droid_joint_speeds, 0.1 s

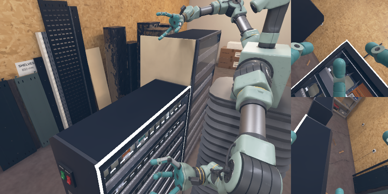R joints 145 36 -140 97 17 44 164, 525 -50 527, 23 93 -29, 97 -21 12, 142, tips 0 -82 147, 71 41 147, -71 41 147. L joints -32 75 -46 123 -13 -141 -4, 253 547 111, 76 64 15, 1 -24 97, 63, tips 0 54 147, 47 -28 147, 8 4 130. Torso joints 406. Camera 57 902 616, 48 -76 -45, -85 -53 0

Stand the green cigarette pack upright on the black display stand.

[0.00, 0.00, 0.00, 0.00, 0.00, 0.00, 0.00, 0.00, 0.000, 0.000, 0.000, 0.000, 0.000, 0.000, 0.000, 0.000, 0.000, 0.45, -0.10, -0.57, -0.11, -0.58, 0.28, -0.79, 0.56, 0.000, 0.000, 0.000, 0.000, 0.000, 0.000, 0.000, 0.000, 0.000, 0.000]
